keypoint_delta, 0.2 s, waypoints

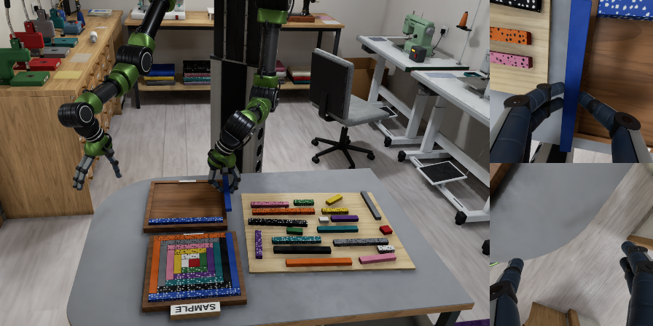R -444 732 1062, -7 98 -19, -62 -19 -76, 126, tips 0 -75 146, 12 74 147, -12 74 147. L -29 761 1079, 14 99 1, -98 15 -11, 15, tips 0 16 145, 12 -16 147, -12 -16 147. Base. Camera 828, 2 52 85, 100 -4 0

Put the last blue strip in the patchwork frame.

L467505502513497501485502498t500492497i500508498m500506498 B500500500
